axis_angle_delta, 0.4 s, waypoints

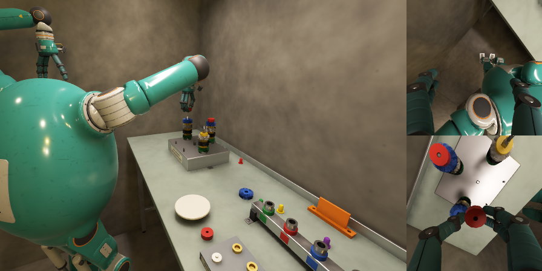R 540 -243 270, 1 1 -100, -100 10 -1, 28, tips 0 -22 145, 12 23 146, -12 23 146. L 189 266 428, 0 0 -100, 0 -100 0, 126, tips 0 75 145, 12 -74 147, -12 -74 147. Base. Camera -442 -690 489, 89 32 -33, 35 -94 3

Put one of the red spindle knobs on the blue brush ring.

right position: 4.5 3.9 -0.2; rotation: -0.01 -0.01 1.00 12.8; gripper: 1.3; thumb: 0.0 1.7 -0.7; index: 0.0 -1.3 -0.4; middle: 0.0 -1.4 -0.5
left position: 0.0 0.0 -0.1; rotation: -0.14 0.97 0.18 0.2
base: 0.0 0.0 0.0
